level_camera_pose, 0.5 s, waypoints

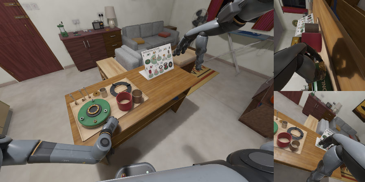R 195 174 336, 0 100 0, -36 0 93, 96, tips 17 -13 122, 29 106 123, 6 107 125, -18 107 121. L -190 613 279, -53 66 54, -62 13 -77, 12, tips 16 -26 123, 25 -65 125, 6 -45 63, -13 -42 57. Camera 660, 0 73 68, 100 0 0
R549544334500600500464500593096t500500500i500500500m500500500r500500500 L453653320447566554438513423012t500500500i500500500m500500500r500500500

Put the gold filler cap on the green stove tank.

L457653322481596519442504419000t502486497i499514496r500501500
